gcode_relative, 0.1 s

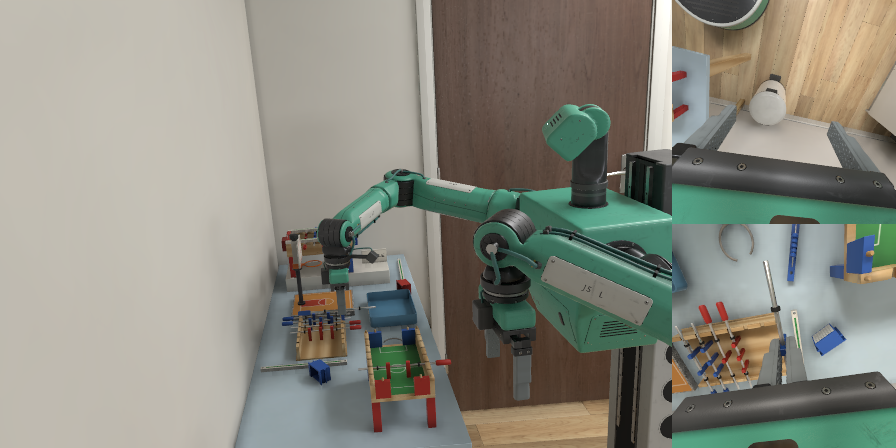R 608 -194 911, 1 0 -100, 6 100 0, 6. L 395 436 1072, 0 0 -100, 0 100 0, 110. Base. Camera 665 1195 1550, -4 -96 -28, -99 7 -9

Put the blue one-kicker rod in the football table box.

T1 G91 G1 X-15.1 Y18.8 Z9.2 A0.0 B0.0 C0.0 S0.3
